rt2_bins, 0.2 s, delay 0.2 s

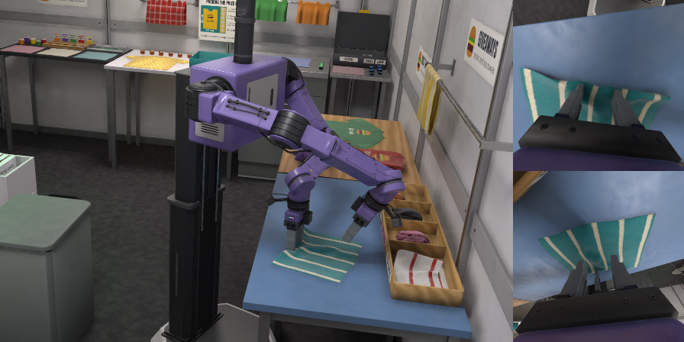R 507 -83 899, -44 -3 -90, 8 -100 0, 44. L 335 -100 820, 0 1 -100, -10 99 1, 52. Base. Camera 1006 -1599 1709, -45 81 -37, 86 50 6

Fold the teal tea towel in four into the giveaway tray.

0 128 128 128 128 128 128 135 128 128 126 128 128 128 114 128 128 128
